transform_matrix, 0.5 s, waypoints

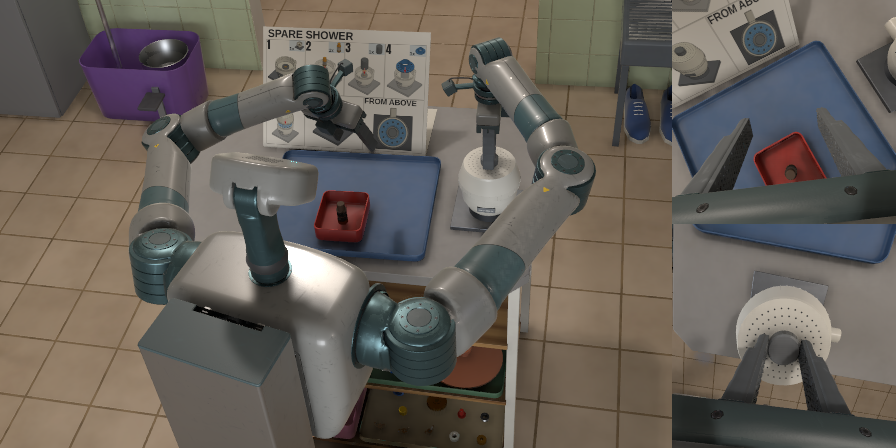R 746 -126 166, 0 1 -100, 97 25 0, 37. L 674 160 201, 47 -6 -88, -13 -99 0, 78. Base. Camera -765 -624 1537, 62 37 -70, 42 -90 -11
right matrix: -0.253 0.968 0.002 0.746 0.967 0.253 0.006 -0.126 0.005 0.003 -1.000 0.166; gripper: 0.037
left matrix: 0.873 -0.131 0.469 0.674 -0.115 -0.991 -0.063 0.160 0.474 0.001 -0.881 0.201; gripper: 0.078
base: 0.000 0.000 0.000

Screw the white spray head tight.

right matrix: 0.412 0.911 -0.001 0.747 0.911 -0.412 -0.002 -0.127 -0.002 0.000 -1.000 0.165; gripper: 0.000
left matrix: 0.873 -0.131 0.469 0.674 -0.114 -0.991 -0.063 0.160 0.473 0.002 -0.881 0.201
